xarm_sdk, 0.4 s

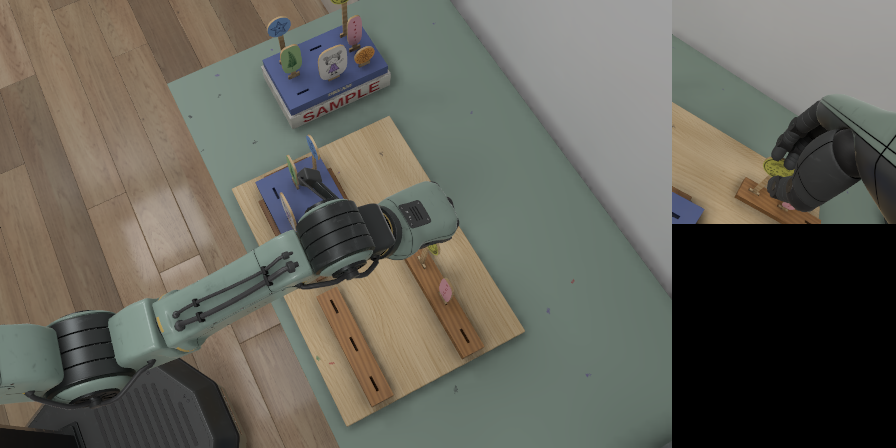R 759 -37 1004, 4 10 -99, 100 -1 4, 19, tips 19 37 148, 31 75 150, 8 75 150, -14 48 80. Camera 543 -293 1846, 14 35 -93, 88 -47 -4
arm.set_servo_cartesian([759.1, -36.8, 1004.4, 177.6, -5.5, 89.5])
arm.set_gripper_position(140)
arm.move_thumb(19.1, 37.3, 148.4)
arm.move_index(30.8, 75.5, 149.9)
arm.move_middle(8.2, 75.2, 149.9)
arm.move_ring(-13.7, 48.5, 79.6)

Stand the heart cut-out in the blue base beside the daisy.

arm.set_servo_cartesian([778.2, -105.5, 999.8, 177.1, -21.2, 89.2])
arm.move_thumb(19.2, 37.6, 148.4)
arm.move_middle(8.2, 74.9, 149.2)
arm.move_ring(-13.7, 48.5, 79.7)
